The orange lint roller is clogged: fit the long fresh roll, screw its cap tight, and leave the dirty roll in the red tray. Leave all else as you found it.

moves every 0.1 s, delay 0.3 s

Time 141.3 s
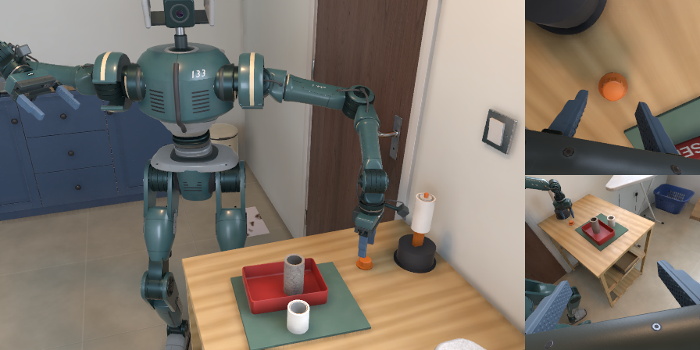C528 R373604527575556464463490407110e305599612 L574707521500600500452500412052e571620589

L500512500e499503496
L500506499
hold
hold
L500500501500500500480
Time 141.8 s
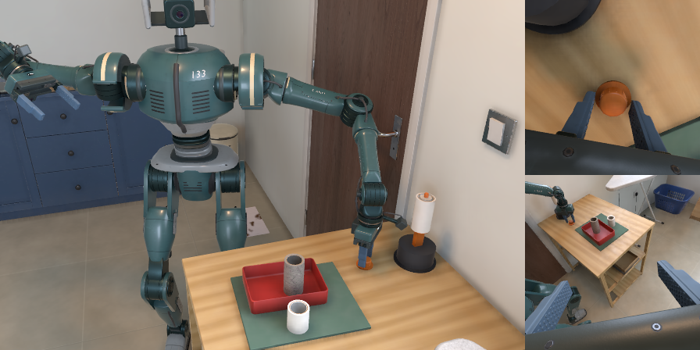C528 R373604527575555464463490407110e305600612 L574715521500600500452500412044e570624587

hold
hold
hold
hold
hold
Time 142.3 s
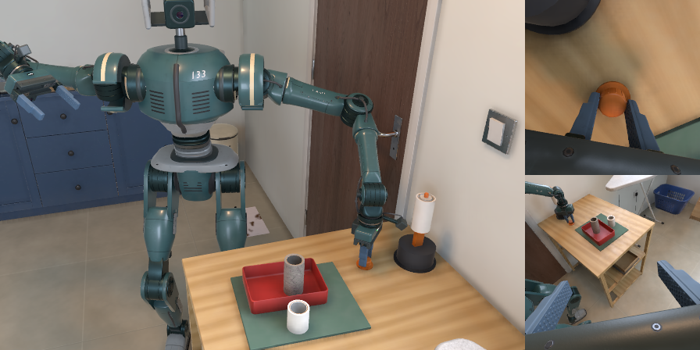C528 R373604527575555464463490407110e305600612 L574714521500600500452500412033e570623587

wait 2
L500491500500501500500
L500480500500502500500
L500467500500504500500
L499459500500506500500
L499452499500507500500
L498450500501507501500
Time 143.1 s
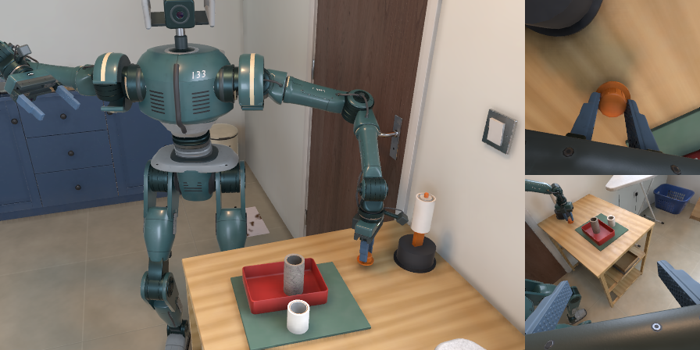C528 R373604527575556464463490407110e305600612 L574707521501600500449500414033e572619589

L498449500501507501500
L499449500500507500500
L500449500500507500500
L501450501500507500500
L508453502500508500500
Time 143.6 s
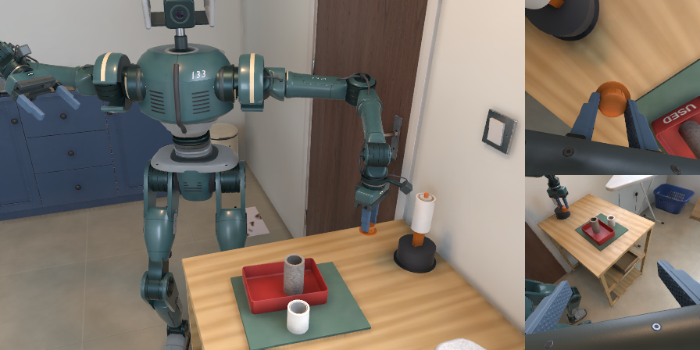C528 R373604527575556464463490407110e305600612 L573682520500600500439500421033e573610593

L519457503501509500500
L532468504501509501500
L542482506500509500500
L549494507500509500500
L550500507500508500500
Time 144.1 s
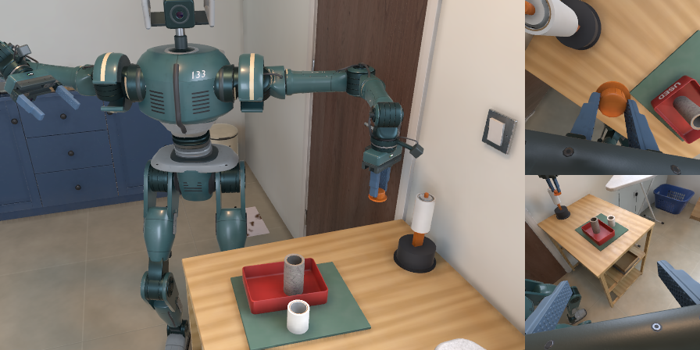C528 R373604527575555464463490407110e305600612 L581656522500600500427500432033e573603596

L546503506500507499500
L542503505500506499500
L532503504500504499500
L521503503500503499500
L511501501
